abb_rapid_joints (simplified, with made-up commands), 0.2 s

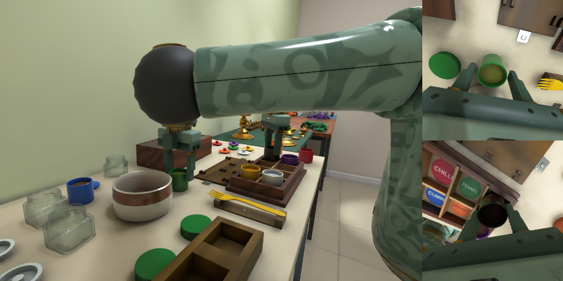R joints 106 22 -100 102 123 -98 51, 464 -58 76, 0 0 -100, 85 -53 0, 51. L joints 92 45 -86 88 118 -107 0, 554 266 44, 0 0 -100, -97 -23 0, 64. Torso joints 273. Base. Camera 104 594 265, 69 -69 -22, -70 -71 3
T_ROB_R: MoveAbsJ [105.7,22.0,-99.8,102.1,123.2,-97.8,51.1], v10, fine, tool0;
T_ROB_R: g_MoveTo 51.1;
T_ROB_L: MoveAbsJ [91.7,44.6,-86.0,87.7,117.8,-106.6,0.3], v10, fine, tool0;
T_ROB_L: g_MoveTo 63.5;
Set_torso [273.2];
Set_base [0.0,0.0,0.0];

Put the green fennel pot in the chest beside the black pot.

T_ROB_R: MoveAbsJ [103.9,21.9,-100.3,101.8,120.8,-96.7,50.7], v80, fine, tool0;
T_ROB_R: g_MoveTo 41.1;
T_ROB_L: MoveAbsJ [91.6,44.6,-86.0,87.6,117.7,-106.6,0.0], v10, fine, tool0;
T_ROB_L: g_MoveTo 23.6;
Set_base [0.0,-0.1,0.0];
